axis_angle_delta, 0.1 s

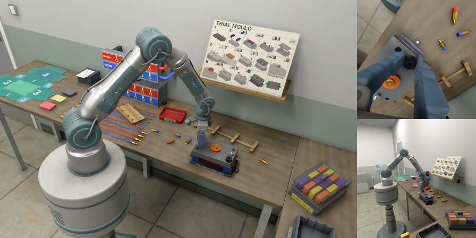R 539 -197 118, 6 6 -100, 76 64 8, 29. Camera -378 -811 1059, 62 51 -60, 65 -76 2

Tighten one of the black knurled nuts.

position: 0.4 -0.7 0.1; rotation: -0.01 -0.01 -1.00 29.8; gripper: 1.8
